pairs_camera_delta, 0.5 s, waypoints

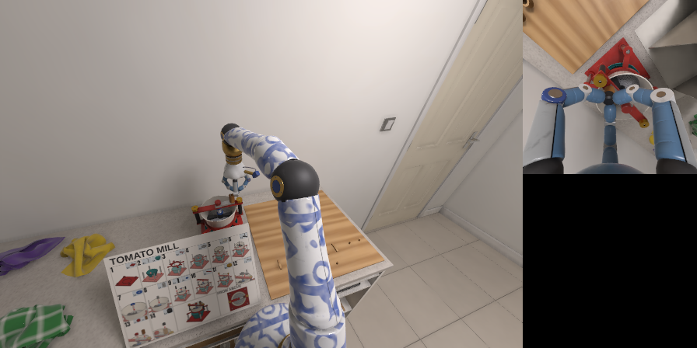R -103 75 725, -2 83 56, -81 32 -50, 13, tips 0 -16 131, 11 7 130, -12 7 130. Base. Camera 1621, 0 -82 -57

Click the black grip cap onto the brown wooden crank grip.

position x=-24 y=-4 z=+8 rotation rx=+0.5 ry=-0.1 rz=-0.3 grip=-13 thumb thumb_x=+0 thumb_y=+12 thumb_z=-9 index index_x=-15 index_y=-9 index_z=-13 middle middle_x=+16 middle_y=-10 middle_z=-14 | base forward=+0 left=+0 turn_left=+0.0
